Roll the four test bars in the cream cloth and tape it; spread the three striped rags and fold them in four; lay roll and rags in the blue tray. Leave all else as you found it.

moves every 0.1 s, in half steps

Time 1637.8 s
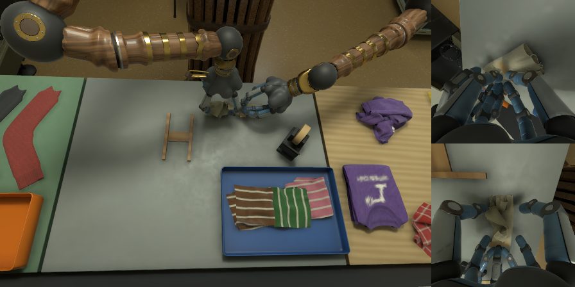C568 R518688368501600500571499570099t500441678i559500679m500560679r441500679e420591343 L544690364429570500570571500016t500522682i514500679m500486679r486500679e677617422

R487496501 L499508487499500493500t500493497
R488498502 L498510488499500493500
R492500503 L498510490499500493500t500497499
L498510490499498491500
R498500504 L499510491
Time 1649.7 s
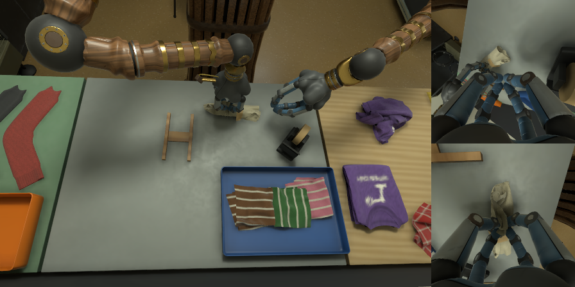C568 R526692367501600500574500567010t500486675i518500674m501516674r486500674e428596341 L569673357438579500579562500008t500514679i514500679m500486679r486500679e690598424

R497486501t500497502i506500503m499505503r496500503
R499488502t500497502m499504502r496500502
Ri504500502m500504502r496500502
hold
Rt500499501r498500501
Rt500499501i502500501m500502501
R497498503r498500501
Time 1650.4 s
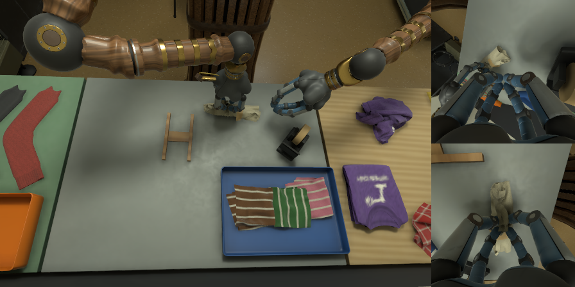C568 R526690367501600500574500567020t500482678i526500678m500522678r480500678e428595341 L569673357438579500579562500008t500514679i514500679m500486679r486500679e690598424

R497500507
R495502511
R496504516
R497504518
R497506518
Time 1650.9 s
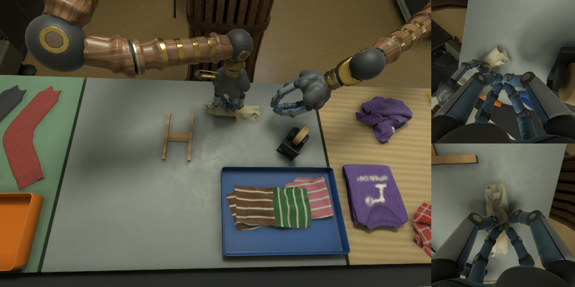C568 R526691370501600500574500567021t500482678i526500678m500523678r479500678e428597341 L569673357438579500579562500008t500514679i514500679m500486679r486500679e690598424

R497508518
R498508516
R496506514
hold
hold
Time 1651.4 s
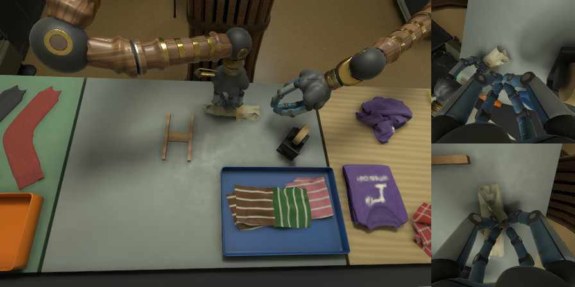C568 R525693373501600500574500567021t500482678i526500678m500523678r479500678e429599342 L569673357438579500579562500008t500514679i514500679m500486679r486500679e690598424

hold
R498498504t500495501i504500501m500504501r496500501
R500498506t500480502i517500502m500518502r482500502
R500494506t500467501i530500501m500533501r467500501
R498490506t500468499i530500500m500534500r465500499
R498488506t500477499i521500499r475500499
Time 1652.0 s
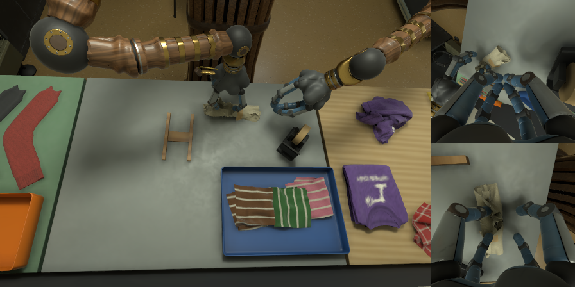C568 R526691374501600500574500567080t500451680i552500679m500551680r451500680e429598342 L569673357438579500579562500008t500514679i514500679m500486679r486500679e690598424

R498486506t500488499
R498482506t500494500r493500500
R497480503r498500500
R494478500
R491476496
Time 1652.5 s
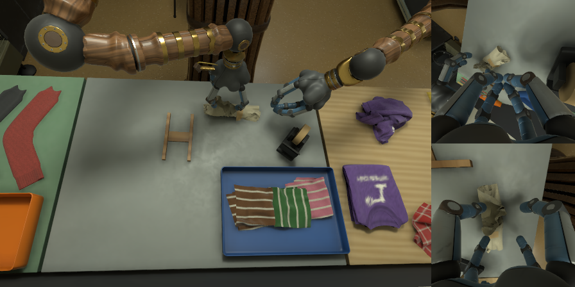C568 R525686374501600500574500567104t500438679i562500679m500562679r438500679e428596341 L569673357438579500579562500008t500514679i514500679m500486679r486500679e690598424

R490478492
R489482489
R488484486
R487484484
R489488485
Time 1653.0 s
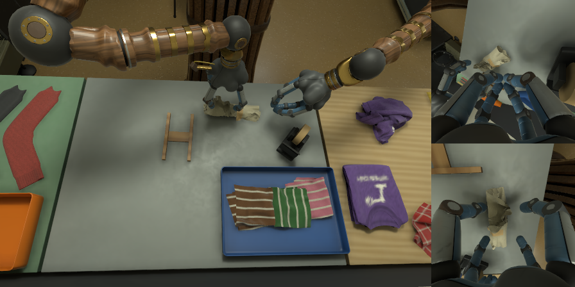C568 R522682371501600500574499567104t500438679i562500679m500562679r438500679e424592341 L569673357438579500579562500008t500514679i514500679m500486679r486500679e690598424

R491492485
R492496488
R492496492
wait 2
R499500502
hold
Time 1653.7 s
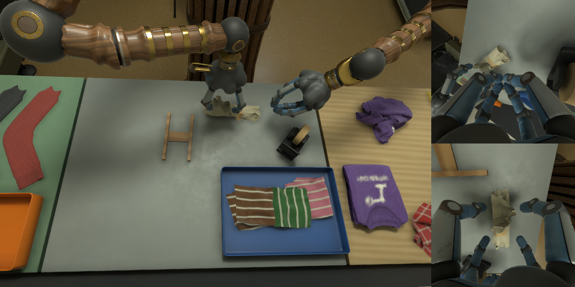C568 R521680368501600500574500567104t500438679i562500679m500562679r438500679e422590341 L569673357438579500579562500008t500514679i514500679m500486679r486500679e690598424

L497498501498502499500t500503500i503500500m500497500r498500500
L497500507496506500500t500508500i508500500m500492500r492500500
L496502514490512502500t500513500i514500500m500486500r487500500
L494504519485516505500t500516500i517500500m500483500r483500500
L493504521483518504500t500517500i519500500m500481501r481500500
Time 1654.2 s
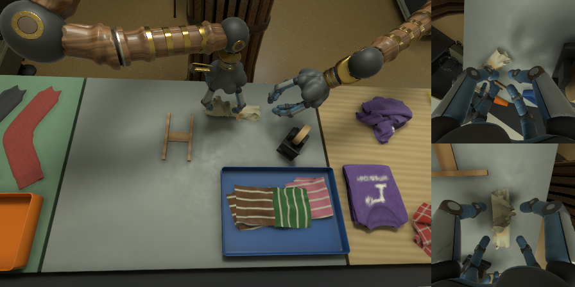C568 R521680368501600500574500567104t500438679i562500679m500562679r438500679e422590341 L568674360437578499577563489033t500527679i526500679m500474678r475500678e690597426

L494506524482522506500t500517500i519500500m500481501r481500500
L493508521481524505500t500517500i519500500m500481500r481500500
L491508516481522505500t500518500i519500500m500482500r481500500
L490508513483520504500t500512500m500487500
L492510510486518503500
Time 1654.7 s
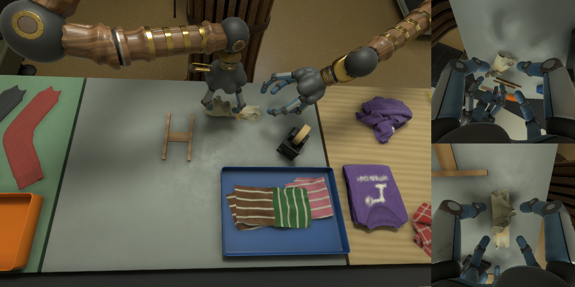C568 R521680368501600500574500567104t500438679i562500679m500562679r438500679e422590341 L566677364433574500569561461089t500555679i554500679m500446679r446500678e691596428

L490512504486516503500
L488516504484516502500
L486518503484516502500
L486518503486516503500
L485520505486514503500
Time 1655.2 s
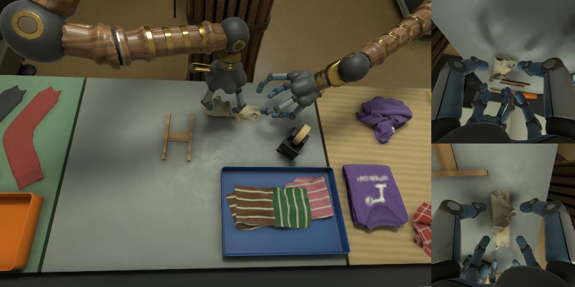C568 R521680368501600500574500567104t500438679i562500679m500562679r438500679e422590341 L563682365431573500560556443092t500556679i556500679m500444679r444500678e690598426

L486522503486514503500
L484520502486512503500
L486518503488512502500
L488516504491510501500
L488514502493508501500
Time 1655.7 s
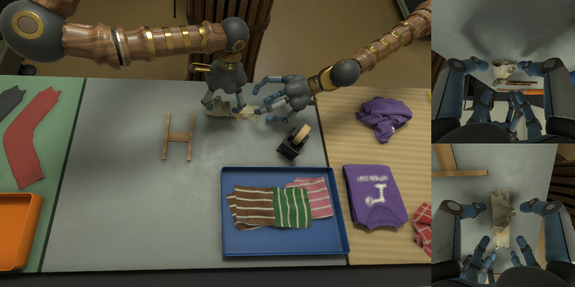C568 R521680368501600500574500567104t500438679i562500679m500562679r438500679e422590341 L560687365430571500551551431092t500556679i556500679m500444679r444500678e688602424

L490510502494504500500
L495504502
L497500501500500500500
hold
hold
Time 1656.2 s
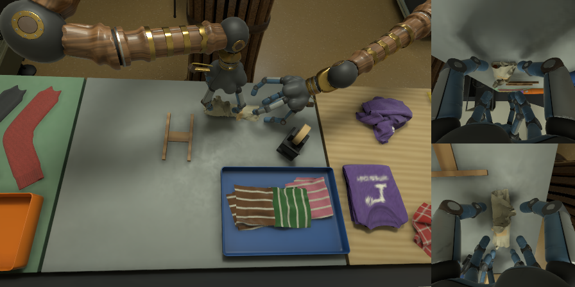C568 R521680368501600500574500567104t500438679i562500679m500562679r438500679e422590341 L559688365429571500550550429092t500556679i556500679m500444679r444500678e687603423

L495496502t500503500i503500500m500497500r497500500
L491494501t500508500i508500500m500492500r492500500
L487494501
L485494500
L482494501
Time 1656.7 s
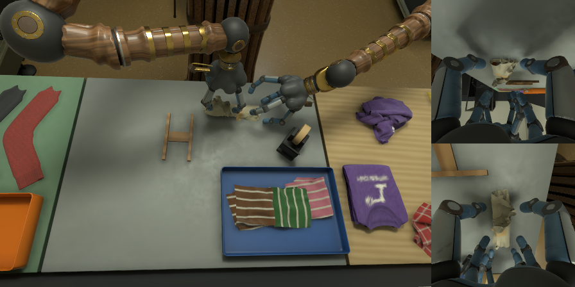C568 R521680368501600500574500567104t500438679i562500679m500562679r438500679e422590341 L556687365429571500550550429107t500563679i563500679m500437679r437500678e686604422

L480494500
L480496500
L478498500
L478500502
L478500502
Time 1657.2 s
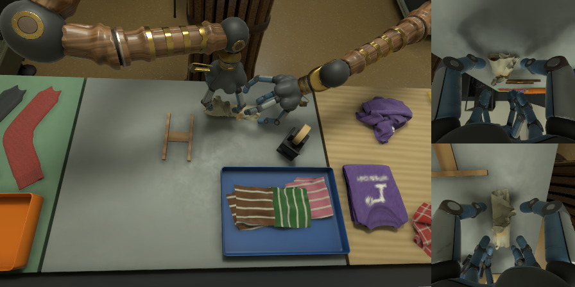C568 R521680368501600500574500567104t500438679i562500679m500562679r438500679e422590341 L551687364429571500550550429107t500563679i564500679m500437679r437500678e684607420

L482500501
L485502500
L488504502
L492504503
L495506502
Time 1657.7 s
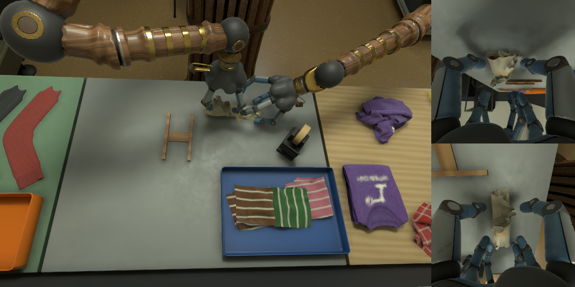C568 R521680368501600500574500567104t500438679i562500679m500562679r438500679e422590341 L548688364429571500550550429107t500563679i564500679m500437679r437500678e682609418

L496510500
L497508501
L497506503e495508502
Le497508503
hold
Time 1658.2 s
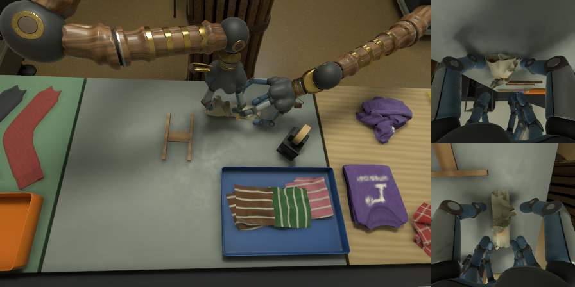C568 R521681368501600500574500567104t500438679i562500679m500562679r438500679e422590341 L548690364429571500550550429107t500563679i564500679m500437679r437500678e681611419

Lt500501500
hold
L499502502t500497500i497500500m500503500r502500500
Rm499500500 L499504502t500492500i492500500m500508500r508500500
L501506503t500488500i488500500m500512500r511500500
L501504503t500488500i488500500m500512500r511500500
L501502503t500488500i488500500m500512500r511500500
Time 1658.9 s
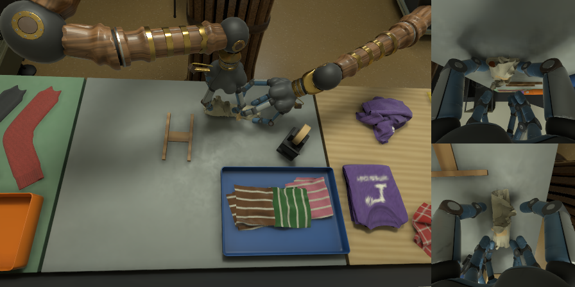C568 R521680368501600500574500567104t500438679i562500679m500562679r438500679e422590341 L548691364429571500550550429084t500551679i553500679m500447679r446500678e682611419

L501502503t500488500i488500500m500512500r511500500
L501502503t500488500i488500500m500512500r511500500
L501502503t500490500i487501500m500512500r511500501
L501502503t500500499i498503499m500506500r510500500
L500504504m500505500r505500500
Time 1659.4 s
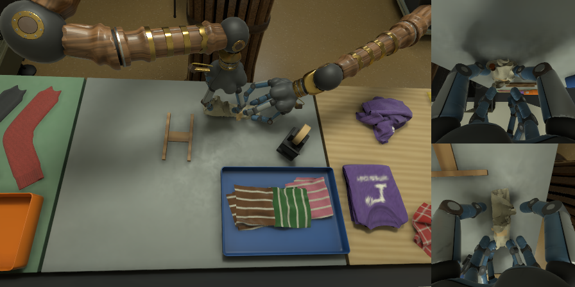C568 R521680368501600500574500567104t500438679i562500679m500562679r438500679e422590341 L549691364429571500550550429057t500540680i546494681m500464679r462500679e682610419

L500504504t500492497i488506496m500506497r505500497
L501504503t500481494i474505491m500519491r517500492
L503504503t500473489i463505484m500529484r528500485
Lt500474488i462508482m500526485r526500486
L501504503t500479490i465512483m500515492r515500492
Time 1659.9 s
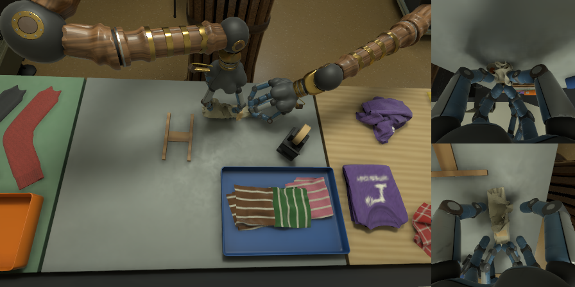C568 R521680368501600500574500567104t500438679i562500679m500562679r438500679e422590341 L550692365429571500550550429019t500526674i530490675m500487668r485500668e682610420

L499504502t500494499i490504497m500503501r504499500
L501502503t500501503i503500504m500497505r497499504
L502502501t500504504i507499506m500494506r494499506
L502502501t500505504i508499506m500493506r492499506
Lt500507505i509500506m500491506r491500506
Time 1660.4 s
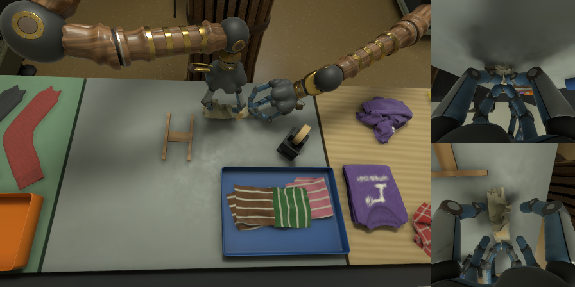C568 R521680368501600500574500567104t500438679i562500679m500562679r438500679e422590341 L551693365429571500550550429013t500518673i517500672m500486672r483500673e682610420

Li509500505m500492504r492500504
Lt500506504m500494503r495500503
Lr497500502
Li507501503r498500501
Lt500506503m500498501
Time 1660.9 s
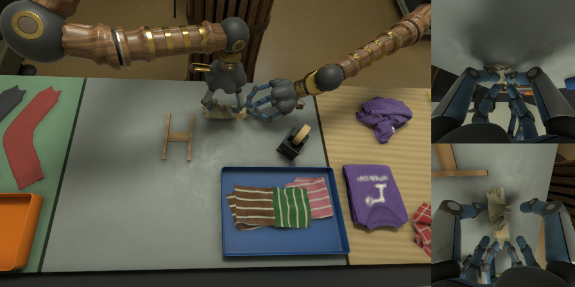C568 R521680368501600500574500567104t500438679i562500679m500562679r438500679e422590341 L551693365429571500550550429022t500520675i521499674m500478677r475500677e683610420

Rt500503500i498500500m500498500r502500500 Lt500506504i507501504r498500501
R496500500500500494500t500506500i495500500m500495500r505500500 Lm500498501r498500501
R492504499499498487500r505500500
R487506499499496482500t500501500i499500500m500499500r501500500
R487506499498496478500t500506499i493500499m500492499r508500499
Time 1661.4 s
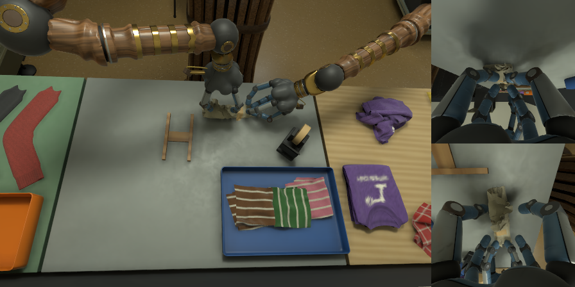C568 R520682367511599499573492568095t500443679i558500679m500558679r442500679e415590345 L551693365429571500550550429024t500520676i523498676m500476678r473500678e683610420

R487508499500496474500t500501500i498500500m500498500r502500500
R487510499501496472500
R487510499499498471500t500498500
R490510498498498473500
R494510500500498478500
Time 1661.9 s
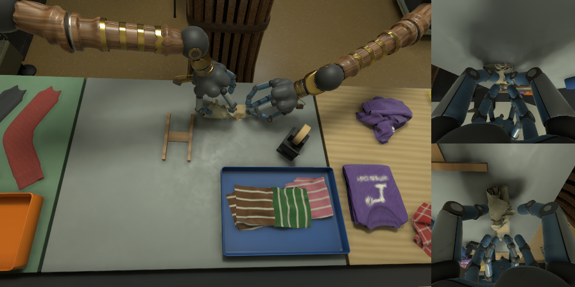C568 R518684367533594499567477570091t500444679i556500679m500555679r444500679e395590360 L551693365429571500550550429024t500520676i523498676m500476678r473500678e683610420

R496512500501498483500
R496516498500500485500
R496516498499500487500
R497514501499500487500
R497512501499500487500
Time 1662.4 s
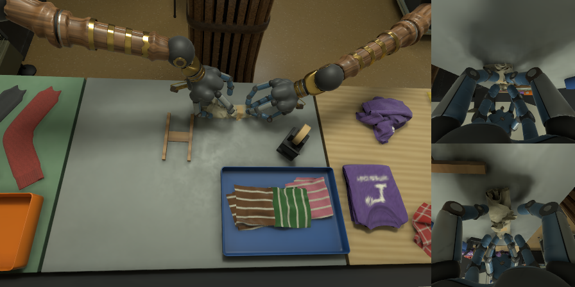C568 R518688366547588499562467571091t500444679i556500679m500555679r444500679e388592369 L551693365429571500550550429024t500520676i523498676m500476678r473500678e683610420

R497512501500500489500
R498508499501500492500
R499504502
hold
hold
hold
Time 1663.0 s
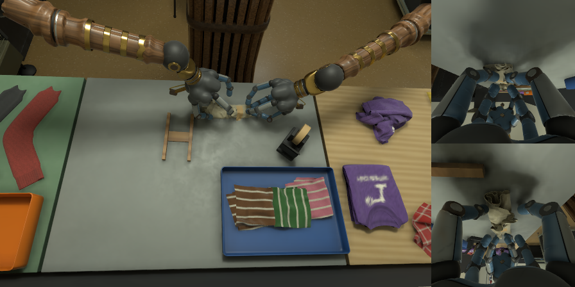C568 R518690366551586500561464571091t500444679i556500679m500555679r444500679e385592372 L551693365429571500550550429024t500520676i523498676m500476678r473500678e683610420

R501504498
R503510497
R503512497
R503510499
R502506501
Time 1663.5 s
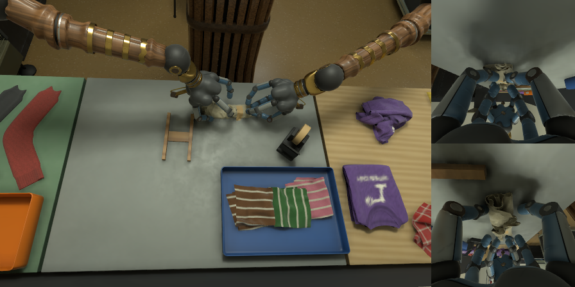C568 R519692365551586500561464571091t500445678i556500679m500555679r444500679e386593371 L551693365429571500550550429024t500520676i523498676m500476678r473500678e683610420

hold
hold
R499504502t500504501i495500500m500495500r505500500
R497506501
R495506502t500504500m500495500r505500500
Rt500504500i496500500m500495500r505500500
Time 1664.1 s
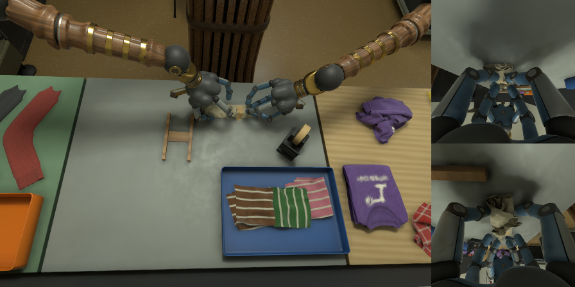C568 R518693365551586500561465571080t500451678i551500678m500551679r449500679e386593372 L551693365429571500550550429024t500520676i523498676m500476678r473500678e683610420

R497504503t500504500i496500500m500495500r505500500
R495504502i496500501m500495500r505500500
R495504502t500503501i496500501m500495500r505500500
R495504502t500503501i496499500m500495500r505500500
R495504502t500503501i495499500m500495500r505500500
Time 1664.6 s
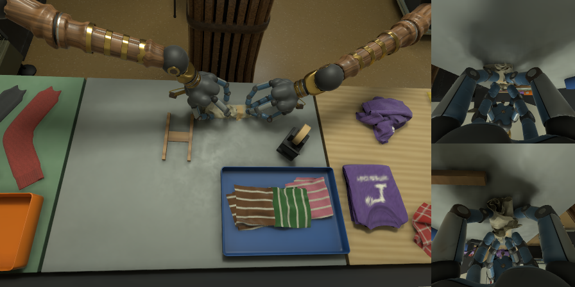C568 R517693365551586500561464571066t500458678i544501679m500544679r456500679e386593372 L551693365429571500550550429024t500520676i523498676m500476678r473500678e683610420

R495504502t500504500i495499500m500495500r505500500
R495504502t500504500i495500500m500495500r505500500
R494504504t500504500i495500500m500495500r505500500
R494504504t500503501i495500500m500495500r505500500
Rt500503501i496499500m500495500r505500500
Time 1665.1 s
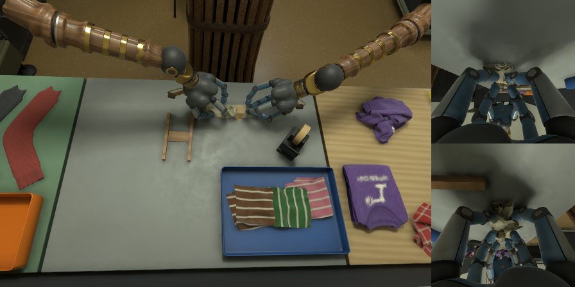C568 R516694365551586500561464571052t500465678i537501679m500537679r463500679e385592373 L551693365429571500550550429024t500520676i523498676m500476678r473500678e683610420

R497504503t500503501i496499500m500495500r505500500
R497504503t500504500i495500500m500495500r505500500
R495504502t500504501m500495500r505500500
Rt500504501i496500501m500494500r505500500
R497504503t500504501i496499501m500494500r505500500
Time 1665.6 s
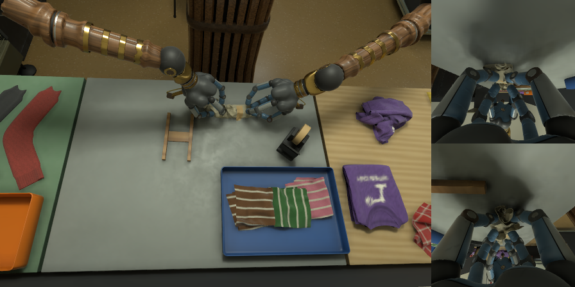C568 R515695365551586500561464571036t500473679i530501679m500529679r471500679e384592373 L551693365429571500550550429024t500520676i523498676m500476678r473500678e683610420

R497504503t500504500i495499500m500494500r506500500
R495504502t500505500i495499500m500494500r506500500
R496504500t500504500i495499500m500494499r506500499
R496502500t500504500i495500500m500494499r506500499
Rt500504501i495500501m500494500r506500500
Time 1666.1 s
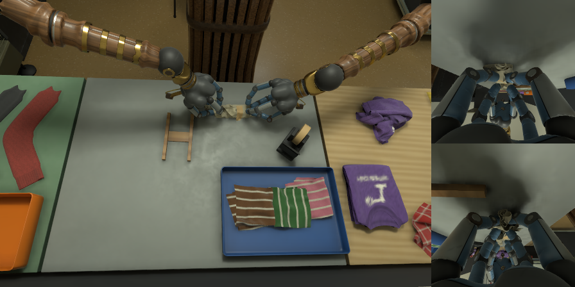C568 R514695365551586500561464571020t500481678i522501679m500520679r479500679e384592374 L551693365429571500550550429024t500520676i523498676m500476678r473500678e683610420

R497502503t500504500i495499500
R495502502t500505500i494499500r505500500
Rt500506499i493499499m501500499r507500499
Rt500505500i493500499r508500499
R497504501t500506500i493500499r503499498
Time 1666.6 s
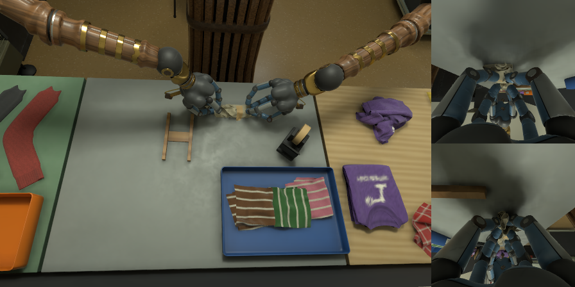C568 R513695365551586500561464571012t500487679i516501680m500519679r482501681e383591374 L551693365429571500550550429024t500520676i523498676m500476678r473500678e683610420

Rt500506500i492499499
R497502501t500507499i496499498
Rt500507496i489498495m501493497r510499496
Rt500509495i487497493m501490496r513499495
hold
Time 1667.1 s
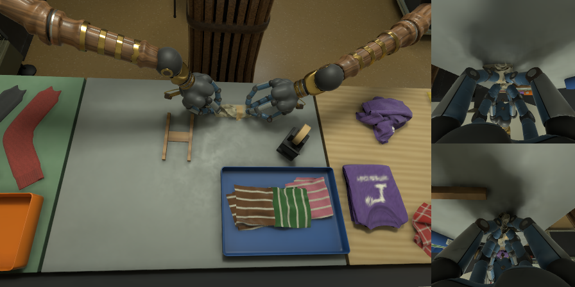C568 R513695365551586500561464571007t500490680i515503681m499517678r484502680e383591374 L551693365429571500550550429024t500520676i523498676m500476678r473500678e683610420

Rt500508495i486497493m501492496r512498494
Rt500509495i485497492m501491496r513498494
R500502504t500510494i483497491m501490495r514498493
Rt500511494i482497490m501489494r516498492
Rt500512493i481497489m501489493r517499491
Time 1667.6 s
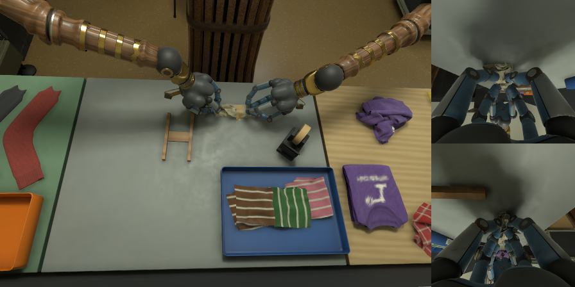C568 R513695366551586500561464571005t500490680i514503681m499515678r485501680e383591374 L551693365429571500550550429024t500520676i523498676m500476678r473500678e683610420

Rt500513493i480497489m501488493r518499490
Rt500513492i479497488m502487492r519498489
Rt500514492i478497487m502486492r520498489
Rt500515491i477497486m502485491r521498488
Rt500516491i476497486m502484491r522499487
R499498502t500516490i474497485m502483490r523498486
R499492502t500517489i473497483m502482488r524498485
R502488501t500518489i472497483m502481488r525499485
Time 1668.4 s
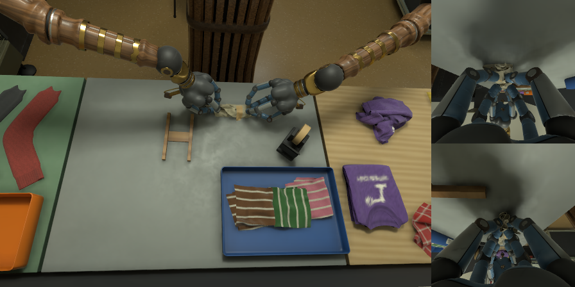C568 R513694366551586500561464571004t500490680i514503681m498514677r485501680e383590374 L551693365429571500550550429024t500520676i523498676m500476678r473500678e683610420

R502486501t500519488i471497481m502480487r526499483
R499486502t500520488i470497481m502479487r527499483
R499484502t500520487i469497480m502478486r528499482
R499484502t500521487i468497479m502477485r529499481
R499486502t500522486i467497478m502476484r530499480
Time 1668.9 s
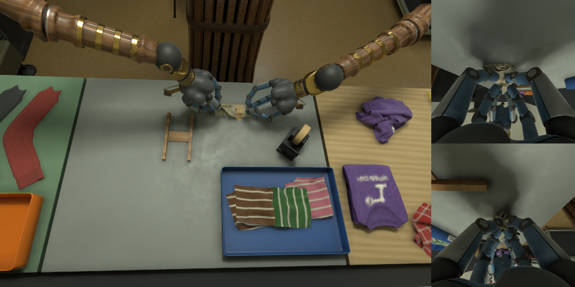C568 R513691366551586500561464571003t500490680i514503681m498513677r485501680e382588373 L551693365429571500550550429024t500520676i523498676m500476678r473500678e683610420

R499488502t500523485i466497477m502475483r531499479
R499488502i465497476m502474482r532499478
Rt500524484i464497475m502473481r533499477
Rt500525483i463497474m502472480r534499476
Ri462497473r535499475
Rt500526482i462497472m502471479r536499474
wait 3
R501496503
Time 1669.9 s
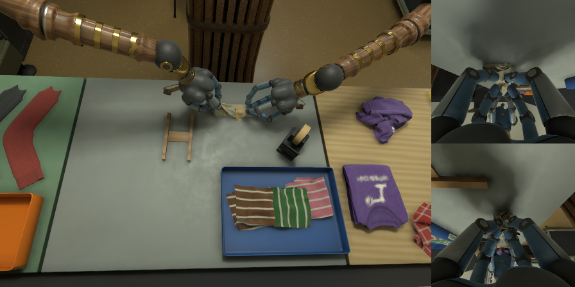C568 R513689366551586500561464571003t500490680i513503680m498513677r485501679e382587373 L551693365429571500550550429024t500520676i523498676m500476678r473500678e683610420

hold
hold
hold
hold
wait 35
R502492501
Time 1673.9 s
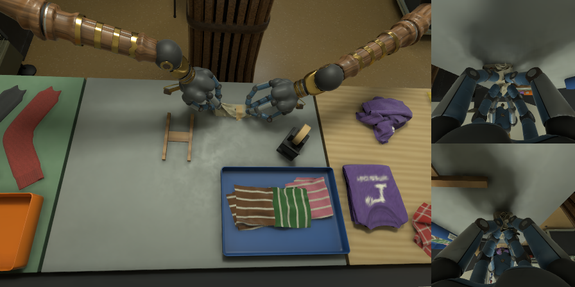C568 R513689366551586500561464571003t500490680i513503680m498513677r485501679e382587373 L551693365429571500550550429024t500520676i523498676m500476678r473500678e683610420

R504486500
R506484500
R507484503
R507484503
R506484502
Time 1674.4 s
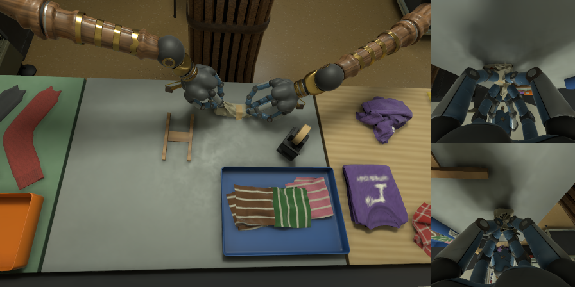C568 R515685366551586500561464571003t500490680i513503680m498513677r485501679e383586372 L551692365429571500550550429024t500520676i523498676m500476678r473500678e683610420

R506484502
R504484502
R502488501
hold
R499498502
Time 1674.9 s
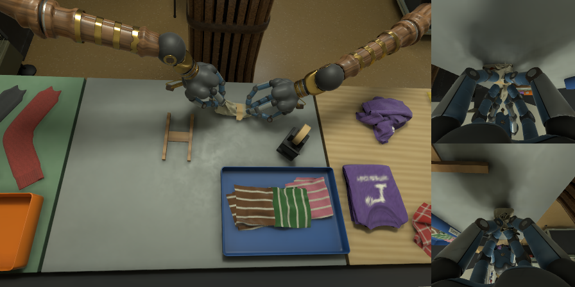C568 R516683366551586500561464571003t500490680i513503680m498513677r485501679e383585371 L551692365429571500550550429024t500520676i523498676m500476678r473500678e683609420

hold
L498506504m500499501
L498500504t500510503i509502503m500495501r496500501
L498494504t500517503i514502503m500488501r490500501
L498490504t500520503i517502503m500485501r486500501
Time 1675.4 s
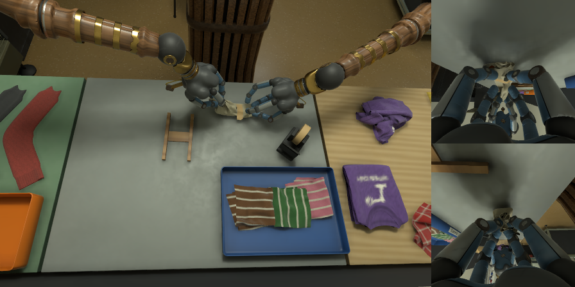C568 R516683366551586500561464571003t500490680i513503680m498513677r485501679e383585371 L551691365429571500550550429041t500528677i529499677m500468679r467500679e683609420

L497490503t500518502i515501502m500487500r489500500
L495490502t500511501i513501501
L497490503t500503500i511501501
L497490503i507501501
L497490503t500499500
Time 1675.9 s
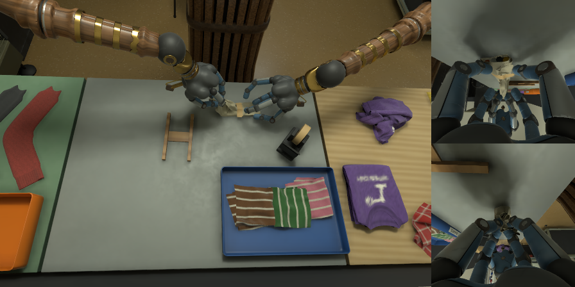C568 R516683365551586500561464571003t500490680i513503680m498513677r485501679e383585371 L550689365430571500550550429065t500543679i546500679m500458679r459500679e683609420

L495492502t500499500i499500500
L495494502i496500500
hold
L499498502
hold
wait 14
